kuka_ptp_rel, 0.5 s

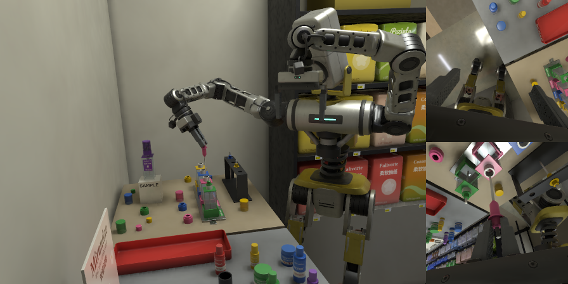R joints 31 112 -33 100 -39 94 -102, 278 -423 1088, -9 54 -84, -99 -17 0, 13. L joints 138 6 -106 70 138 -98 61, 404 -10 1237, 0 0 -100, 0 -100 0, 110. Torso joints 421. Base. Camera 1290 244 1395, -83 -51 -24, -51 86 -5

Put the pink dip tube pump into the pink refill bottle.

R: PTP_REL {A1 0.33, A2 -1.03, A3 -5.03, A4 1.42, A5 -1.83, A6 -4.33, A7 -2.19}
R: GRIP(8.5)
L: PTP_REL {A1 -0.03, A2 -0.07, A3 0.00, A4 -0.11, A5 0.00, A6 -0.03, A7 -0.03}
